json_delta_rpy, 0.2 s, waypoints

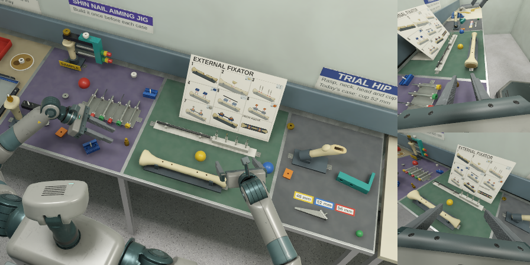R 581 -348 235, 68 36 -64, 47 -88 0, 128. L 578 173 132, 23 -77 -60, -96 -28 0, 42. Base. Camera -247 -415 1635, 54 14 -83, 34 -94 6

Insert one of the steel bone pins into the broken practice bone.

{"right": {"position": {"x": -0.2, "y": -2.6, "z": -1.0}, "rotation": {"roll": 0.3, "pitch": 0.0, "yaw": 0.0}}, "left": {"position": {"x": -0.1, "y": -2.7, "z": 0.3}, "rotation": {"roll": 0.1, "pitch": -0.1, "yaw": 0.4}}, "base": {"forward": -2.0, "left": 26.1, "turn_left": 2.5}}
